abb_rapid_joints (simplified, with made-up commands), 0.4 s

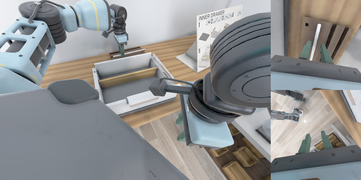R joints 127 9 -78 117 103 -98 -13, 329 18 170, 0 0 -100, 84 54 0, 32. L joints 132 56 -113 63 -78 82 -22, 583 514 67, -1 0 -100, 45 89 0, 29. Torso joints 368. Base. Head 41 52. Camera 185 50 442, 47 41 -78, 66 -75 0
T_ROB_R: MoveAbsJ [127.2,9.3,-78.1,116.9,102.5,-98.5,-13.3], v10, fine, tool0;
T_ROB_R: g_MoveTo 31.8;
T_ROB_L: MoveAbsJ [132.0,55.9,-112.5,63.2,-78.3,82.5,-21.7], v10, fine, tool0;
T_ROB_L: g_MoveTo 28.8;
Set_torso [367.7];
Set_base [0.0,0.0,0.0];
Set_head [41.2,51.5];

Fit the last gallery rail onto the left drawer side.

T_ROB_L: MoveAbsJ [130.1,55.9,-112.4,63.2,-78.5,80.6,-21.7], v50, fine, tool0;
Set_base [0.2,0.0,0.0];
